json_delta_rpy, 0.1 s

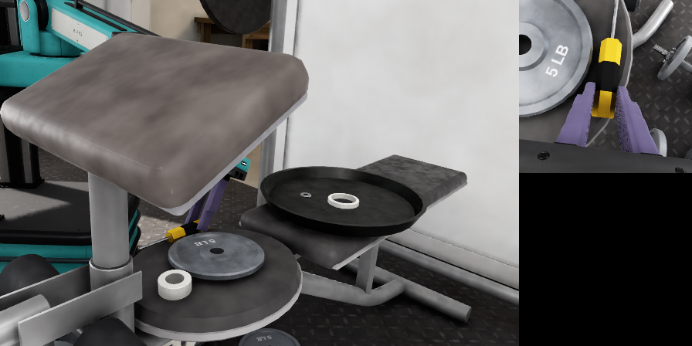R 549 -658 526, -31 -39 -87, -71 70 -6, 27. Camera 598 -1566 959, 8 94 -33, 100 -6 7

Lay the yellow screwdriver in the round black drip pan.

{"arm": {"position": {"x": -0.1, "y": 0.0, "z": 12.9}, "grip": 0.01}}
